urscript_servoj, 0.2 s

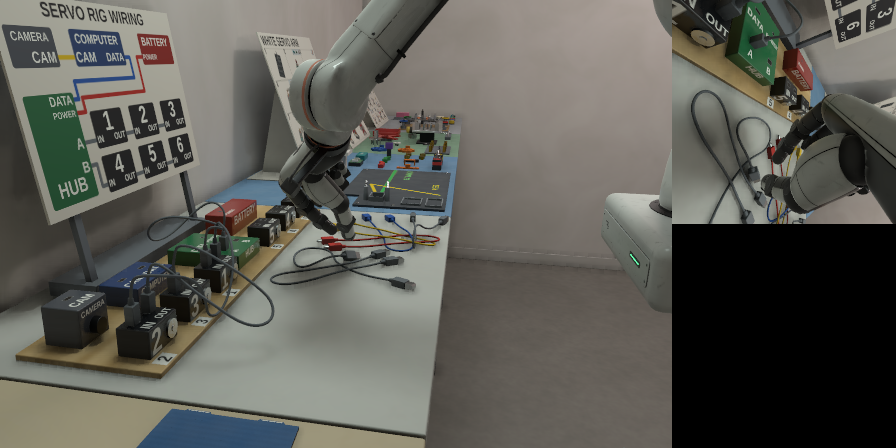R joints -14 35 106 137 -69 -82, 597 -55 74, -36 -49 -79, 83 -56 -3, 2, tips 30 46 177, 30 86 178, 8 53 98, -14 52 85, -30 52 79. Torso joints 584. Base. Camera 396 857 344, 21 -94 -28, -97 -22 1
servoj([-0.2504, 0.6107, 1.8427, 2.3858, -1.2033, -1.4376])
rq_move(251)
set_thumb([0.030, 0.046, 0.177])
set_index([0.030, 0.086, 0.178])
set_middle([0.008, 0.053, 0.098])
set_ring([-0.014, 0.052, 0.085])
set_little([-0.030, 0.052, 0.079])
set_torso([0.584])
set_base([0.000, 0.000, 0.0000])

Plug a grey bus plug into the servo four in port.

servoj([-0.2337, 0.6713, 1.7832, 2.4423, -1.2370, -1.5396])
set_index([0.030, 0.085, 0.178])
set_ring([-0.014, 0.051, 0.086])
set_little([-0.029, 0.052, 0.079])
set_base([0.000, 0.000, 0.0001])
